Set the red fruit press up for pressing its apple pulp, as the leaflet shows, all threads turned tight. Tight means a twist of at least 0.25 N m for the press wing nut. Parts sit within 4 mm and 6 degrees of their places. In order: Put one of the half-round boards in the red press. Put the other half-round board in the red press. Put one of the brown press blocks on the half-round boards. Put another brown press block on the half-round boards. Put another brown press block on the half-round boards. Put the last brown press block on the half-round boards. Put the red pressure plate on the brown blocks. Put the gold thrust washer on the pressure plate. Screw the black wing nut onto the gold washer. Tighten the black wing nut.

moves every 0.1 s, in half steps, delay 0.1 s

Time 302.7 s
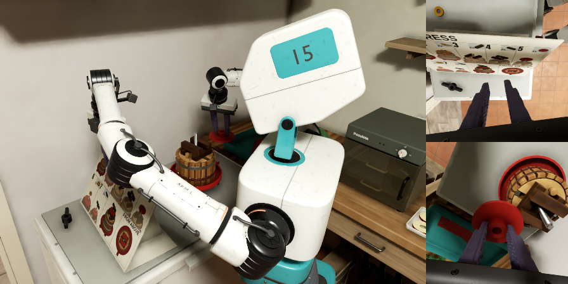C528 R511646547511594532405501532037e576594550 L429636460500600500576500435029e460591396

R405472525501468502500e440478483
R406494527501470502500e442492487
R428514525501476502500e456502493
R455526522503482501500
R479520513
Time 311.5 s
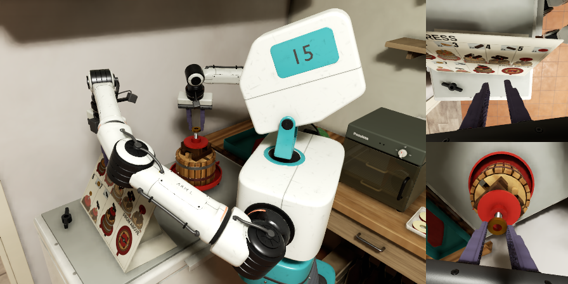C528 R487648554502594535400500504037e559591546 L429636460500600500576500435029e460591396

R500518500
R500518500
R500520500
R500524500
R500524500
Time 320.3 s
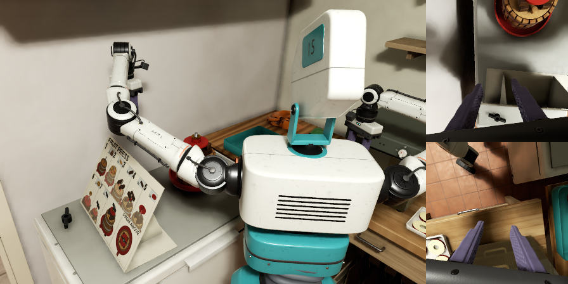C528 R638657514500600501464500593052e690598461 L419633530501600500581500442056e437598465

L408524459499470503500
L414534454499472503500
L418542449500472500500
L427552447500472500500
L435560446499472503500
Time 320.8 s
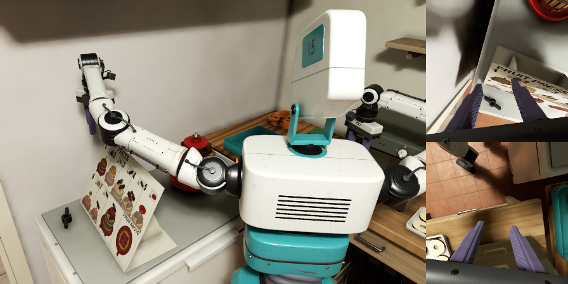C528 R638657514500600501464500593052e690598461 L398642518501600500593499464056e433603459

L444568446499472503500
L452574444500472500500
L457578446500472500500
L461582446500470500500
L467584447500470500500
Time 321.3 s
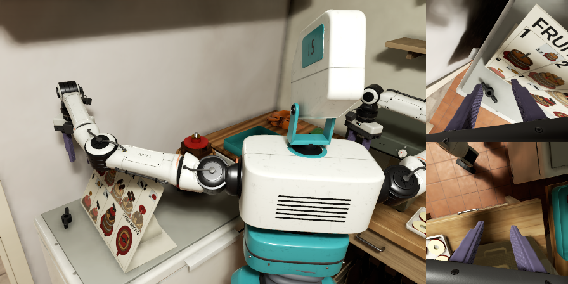C528 R638657514500600501464500593052e690598461 L384662503500600500599500490056e428615446

L468584449501472502500
L470586450501472502500
L471588452500472500500e500540464
L472588454500472500500e501538470
L472584458500474500500e502528477
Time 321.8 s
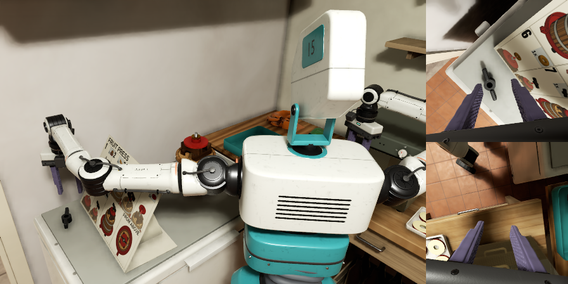C528 R638658514500600500464500593052e690598461 L376686489500600500598500518056e426627434

L477570467500478500500
L483552475500484500500
L491526487501492502500
L498508496
L501500502500500500500
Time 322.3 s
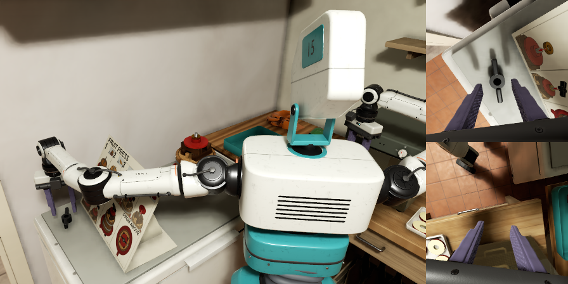C528 R638657514500600501464500593052e690598461 L372701481500600500595500532056e427632430

hold
hold
L499520503500502500500
L499540503501504502500
L499546503e499488503
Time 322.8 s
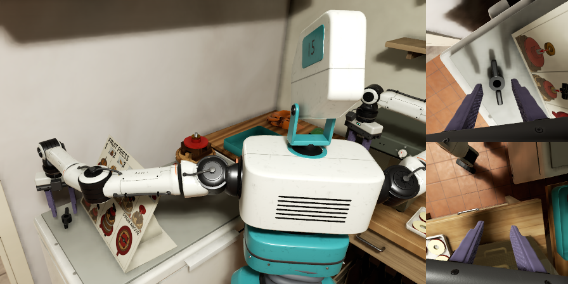C528 R638657514500600501464500593052e690598461 L372704482500600500595500531056e427631431

L500540500500502500500
L500522500
hold
hold
L500500500500500500468
hold
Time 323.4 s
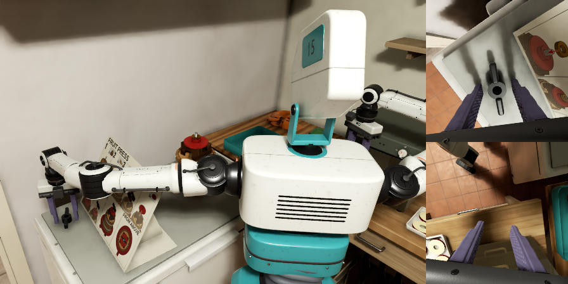C528 R638657514500600500464500593052e690598461 L372711482500600500595500530056e426629432

hold
hold
hold
hold
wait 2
L501474502
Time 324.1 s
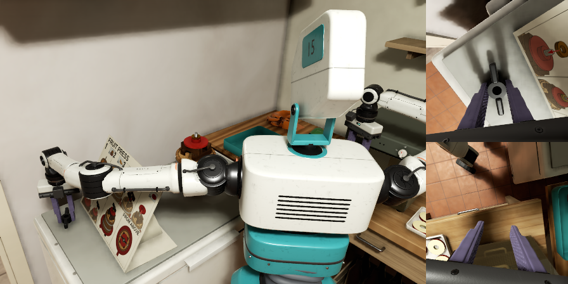C528 R638657514500600500464500593052e690598461 L372711482500600500595500530033e426629432

L503444505
L513422516
L520408526
L524402535
L526404538
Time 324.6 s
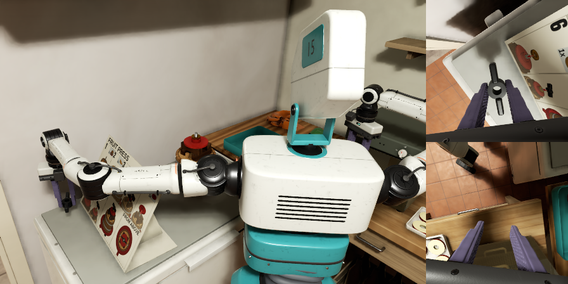C528 R638657514500600500464500593052e690598461 L375692487499600500595500530033e426629431

L528408542
L530410546
L532412546
L535412547
L537414551
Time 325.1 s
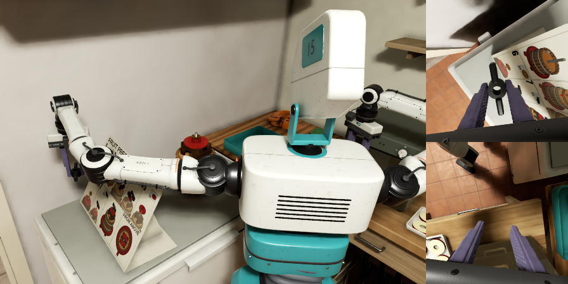C528 R638657514500600500464500593052e690598461 L383665500499600500595500530033e427620442

L539418552502498499500
L543422554500488500500
L548426554500480500500e521448550
L556432557500476500500
L563438558500474500500
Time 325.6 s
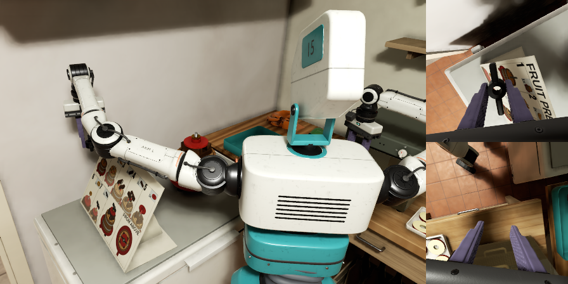C528 R638658514500600500464500593052e690598461 L394645514500600500592500540033e430610454

L570450559500474500500
L576460558500474500500e526464534
L583470554500474500500e524468526
L588478550500474500500
L592486545502472499500
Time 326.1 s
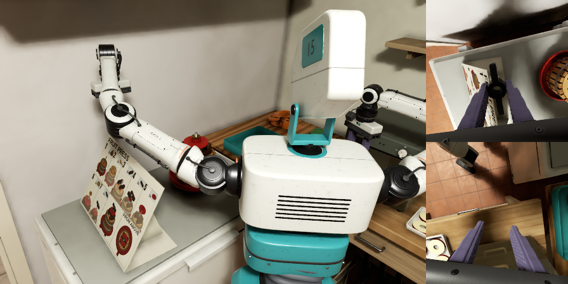C528 R638657514500600501464500593052e690598461 L417634531499600500577501564033e438598466

L595492542502472499500
L598498538499474498500
L598500536499474498500
L599504533500474500500
L600508530502474499500
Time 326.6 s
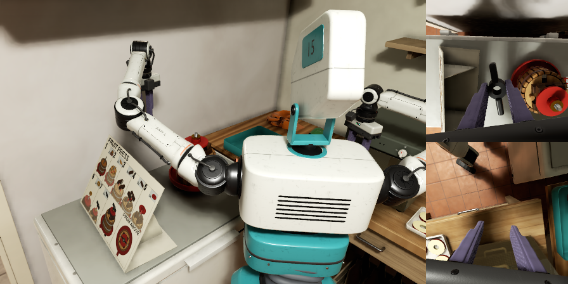C528 R638657514500600500464500593052e690598461 L441633541499600500560501580033e442597472

L600510526502472499500
L599512524499472498500
L598516522499474498500e530488529
L598522522500474500500e531488527
L595528519500472500500
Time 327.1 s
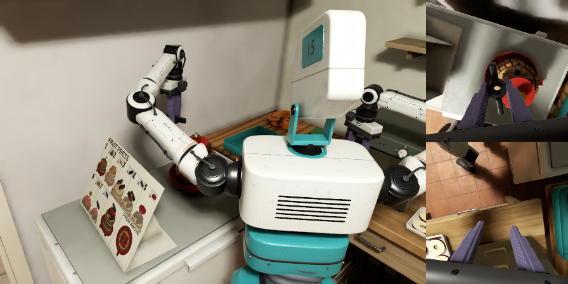C528 R638657514500600500464500593052e690598461 L469637549499600500538500592033e449595480

L587536517500474500500
L567540513502480499500
L543538510502484499500
L521522505
L505506502499498498500
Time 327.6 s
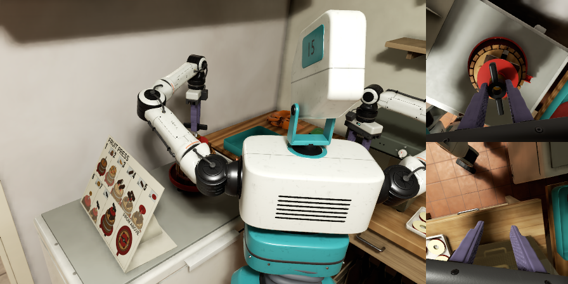C528 R638657514500600500464500593052e690598461 L487648553499600500519500598033e455596487

hold
hold
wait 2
L499500498
L499504498
L500508500
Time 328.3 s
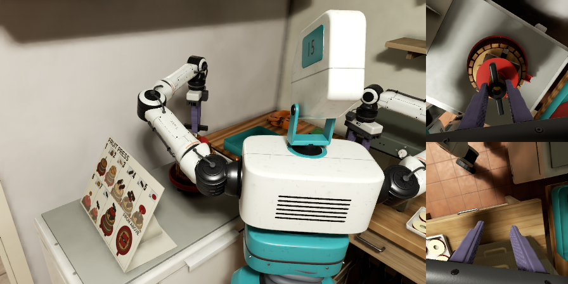C528 R638657514500600500464500593052e690598461 L487648553500600500519500598033e455596487

L500510500
L500508500
L500506500
L500506500
L500506500
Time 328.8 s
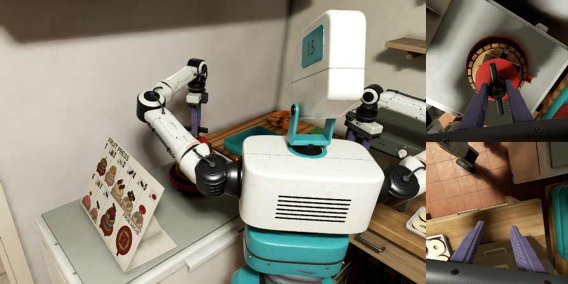C528 R638657514500600500464500593052e690598461 L487651553500600500520500598033e454597487

L500506500
L500506500502500504500
L500508500501522502500
L500500500500500500500
hold
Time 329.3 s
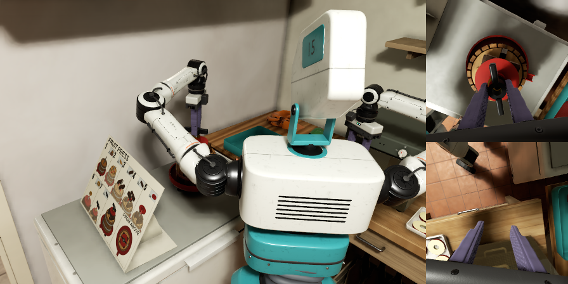C528 R638657514500600501464500593052e690598461 L487651553500600500526500596033e454598487

hold
hold
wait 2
L500500500501542502500
L500500500501584502500
L500500500502600499500
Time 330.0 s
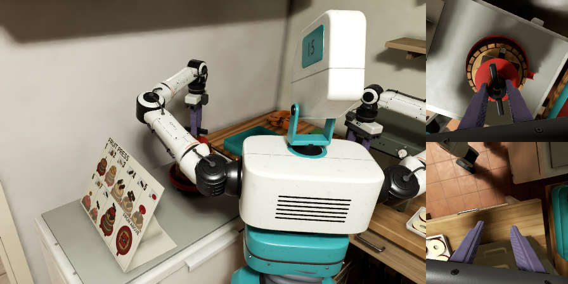C528 R638657514500600500464500593052e690598461 L487651553500600500549500587033e454599487

L500500500502600499500
L500500500502600499500
L499500498502602499500e498500501
L499500498502602499500
L499500498499594498500
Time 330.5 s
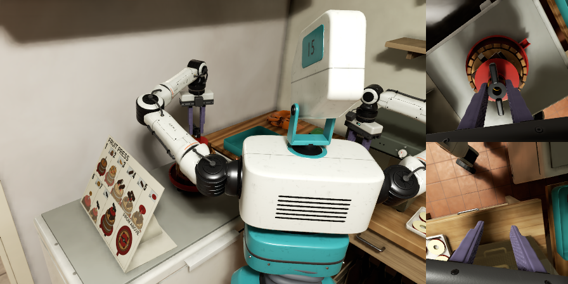C528 R638658514500600500464500593052e690598461 L487651554500600501600500510033e454600488

L499500498499558498500
hold
hold
hold
L499502498499500498540
L496502497499500498540
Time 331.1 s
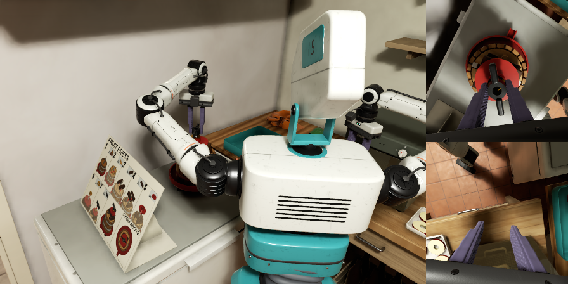C528 R638657514500600500464500593052e690598461 L487652554500600501599500484033e454601488

L480502501499498498540
L463502498499496498540
L461502477499490498540
L463500454500484500528
L449500452498480501500
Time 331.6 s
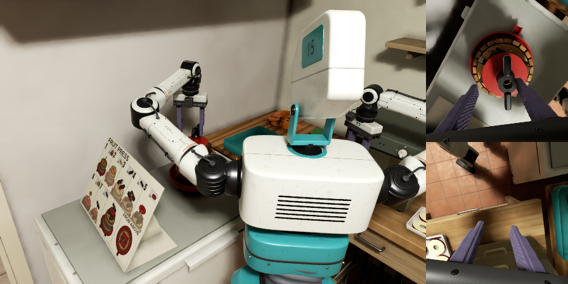C528 R638658514500600500464500593052e690598461 L482652550501600500599499488075e450602485

L434502466500478500500
L438504493500480500500
L447502515498480501500
L463502532498480501500
L478504545500480500500
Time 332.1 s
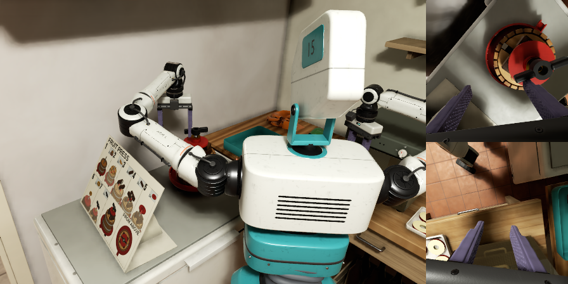C528 R638657514500600501464500593052e690598461 L466652547501600500600499508100e443604477

L500504549500480500500
L522504547501480502500
L543502537501480502500e536486531
L555502520501480502500
L561502496500480500500
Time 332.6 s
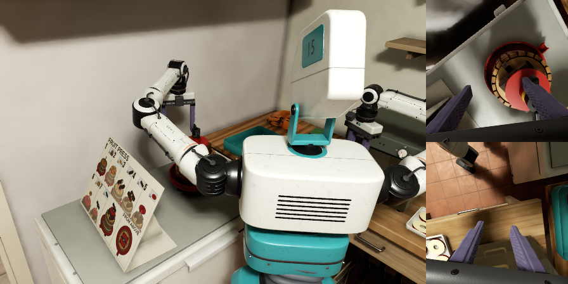C528 R638657514500600501464500593052e690598461 L470653558500600500596500527099e451602486

L562504476502480499500
L551502454502482499500
L534500438500482500500
L513500433500480500500
L493500432499480498500
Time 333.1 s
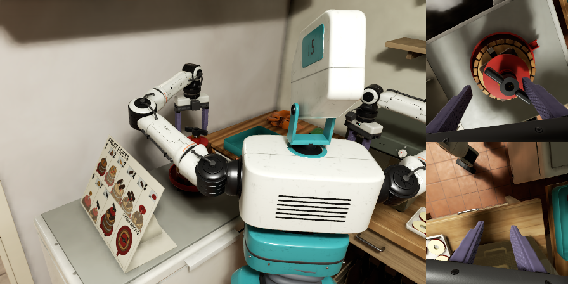C528 R638657514500600500464500593052e690598461 L483654548500600501590500544100e449602484

L470500441497480499500
L454500458497480499500
L447500480497482499500
L446500500500482500500
L454500523500480500500
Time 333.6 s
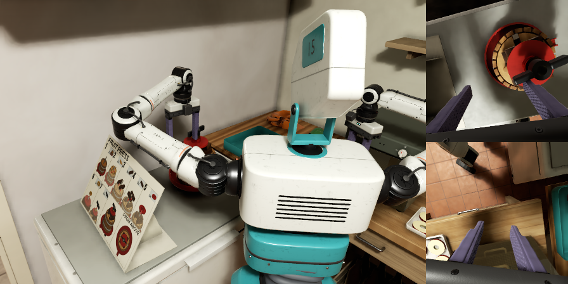C528 R638657514500600500464500593052e690598461 L474654536501600501580499560100e439605472

L466500539500480500500
L489502550500480500500e525486532
L512502555500480500500e536480540
L535500547501480502500e539482541
L553498534501480502500e537486537
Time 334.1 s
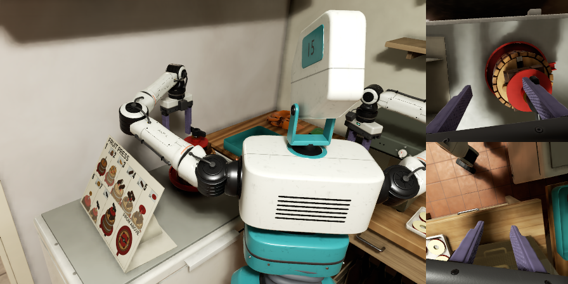C528 R638657514500600501464500593052e690599461 L471654549500600500566500576099e445602480

L565498514500480500500e527492527
L568500493500480500500
L562500471502482499500
L553500453502482499500
L533500441499480498500
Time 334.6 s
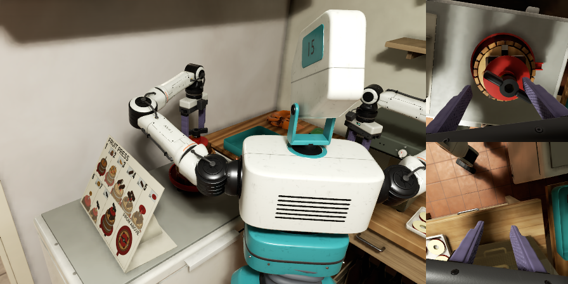C528 R638657514500600500464500593052e690598461 L488654545500600501550499587100e448601482

L511500434499480498500
L487500439499482498500
L469498448497482499500
L457498468498480501500
L450500489498480501500
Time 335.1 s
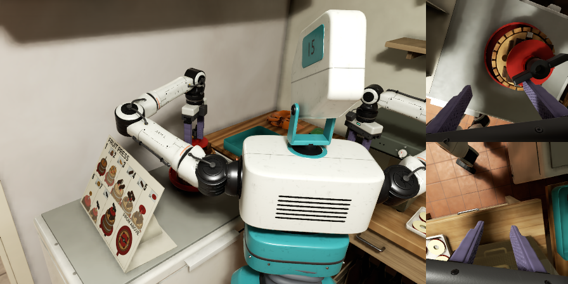C528 R638657514500600500464500593052e690598461 L484654531500600501533499594100e440603472

L451502514500480500500
L458502532500480500500
L478500549500480500500
L500500558500480500500e530484537
L522500558500480500500e539478543
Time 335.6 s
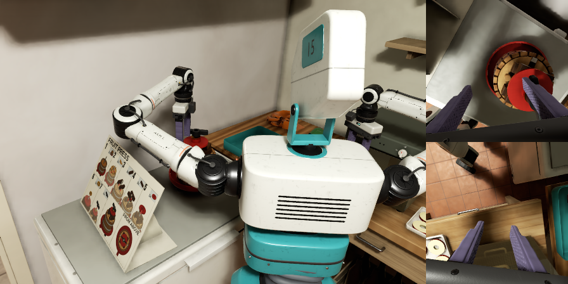C528 R638657514500600501464500593052e690598461 L476654540500600500514500599099e442603475

L541500551501480502500
L559500533501482502500
L568500515502482499500
L570500492502480499500
L563500470500480500500
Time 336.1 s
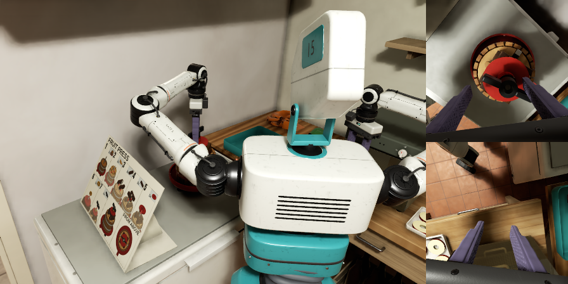C528 R638657514500600501464500593052e690599461 L491654547500600500495500600100e451599485

L546498454500482500500
L528498444500482500500
L504500442499480498500
L484500445499480498500
L464500460499480498500
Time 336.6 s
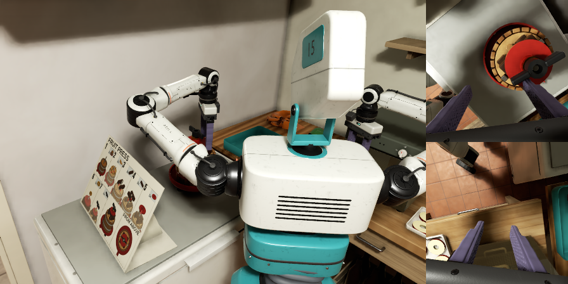C528 R638657514500600500464500593052e690599461 L497654534499600501477499597100e446599479

L453500479499480498500
L448500504498480501500
L453500526498482501500
L467502546500480500500e510494511
L482502558500480500500
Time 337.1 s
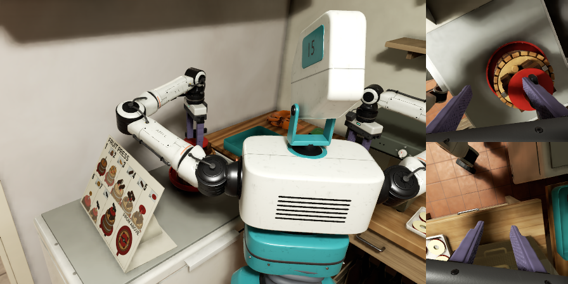C528 R638657514500600501464500593052e690599461 L486654534500600500461500592099e442601474

L504500565501480502500
L527500563501480502500
L548500550500480500500
L556500537500482500500
L533500521503490501500
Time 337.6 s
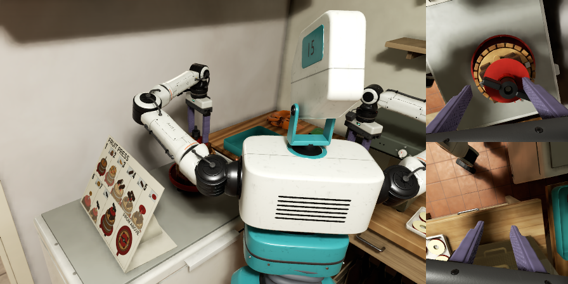C528 R638657514500600501464500593052e690598461 L493654550500600499442500582100e454598487

L498500510
L474500506
L468500507
L474500506
L480500505
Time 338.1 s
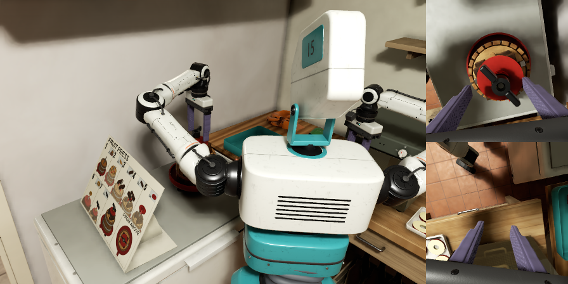C528 R638657514500600501464500593052e690599461 L488654553499600501441499581100e454598487

hold
hold
L500500500
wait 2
L501500502
L501500502500500500460
L503500501500500500460
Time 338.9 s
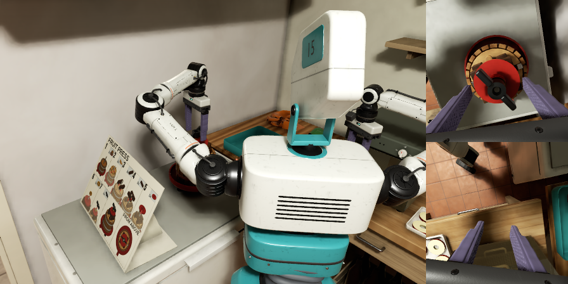C528 R638657514500600500464500593052e690599461 L487654553499600501441499581100e454598487

L502500499500500500460
L500500500
L500500500500500500460
L500500500500500500460
L500500500500500500470
